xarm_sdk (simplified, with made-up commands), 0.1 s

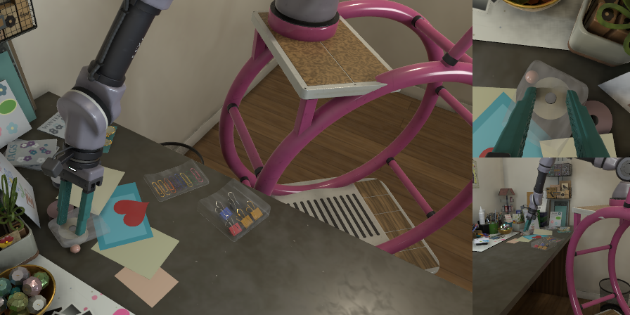R 820 283 789, 26 27 -93, 72 -69 0, 37. Camera 723 881 1498, -26 -69 -67, -96 27 10
arm.set_servo_cartesian([820.2, 282.7, 789.2, -179.8, -22.1, 45.9])
arm.set_gripper_position(393)

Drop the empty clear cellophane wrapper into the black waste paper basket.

arm.set_servo_cartesian([819.4, 282.6, 786.9, -179.7, -22.0, 45.9])
arm.set_gripper_position(361)
